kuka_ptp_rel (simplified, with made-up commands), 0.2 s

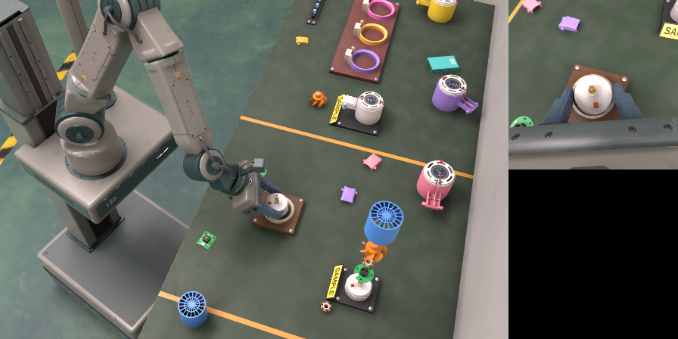R joints -44 24 -48 128 -79 -41 -121, 564 120 52, 55 43 -72, 62 -78 0, 56. Torso joints 478. Base. Camera 925 -451 1140, -34 46 -82, 80 60 0

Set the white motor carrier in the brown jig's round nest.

PTP_REL {A1 -0.21, A2 0.41, A3 0.33, A4 -0.37, A5 0.45, A6 0.23, A7 0.20}
GRIP(53.0)
